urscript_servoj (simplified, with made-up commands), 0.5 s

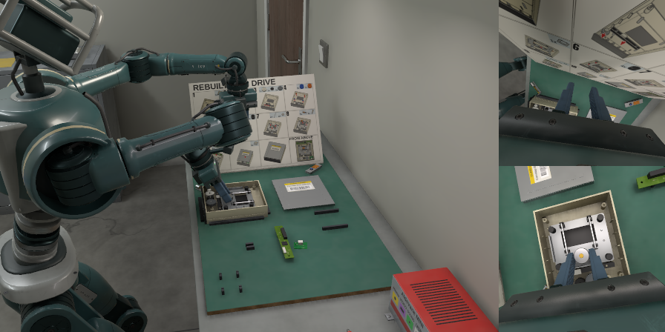R joints 98 5 -117 101 -112 75 123, 451 -4 54, 42 -16 -89, -35 -94 0, 27. L joints 95 24 -95 59 -85 90 -70, 597 181 159, 0 0 -100, 97 -26 0, 30. Torso joints 409. Base. Camera -37 -1064 762, 42 78 -47, 87 -49 -3
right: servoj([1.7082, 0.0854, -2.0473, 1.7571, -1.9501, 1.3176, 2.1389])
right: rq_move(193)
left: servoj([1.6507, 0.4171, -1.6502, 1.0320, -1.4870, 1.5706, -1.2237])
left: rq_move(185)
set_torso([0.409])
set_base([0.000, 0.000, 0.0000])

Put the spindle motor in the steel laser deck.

right: servoj([1.7034, 0.0947, -2.0479, 1.7622, -1.9587, 1.3046, 2.1436])
right: rq_move(158)
left: servoj([1.6513, 0.4176, -1.6501, 1.0325, -1.4868, 1.5716, -1.2235])
set_base([0.000, 0.000, 0.0002])
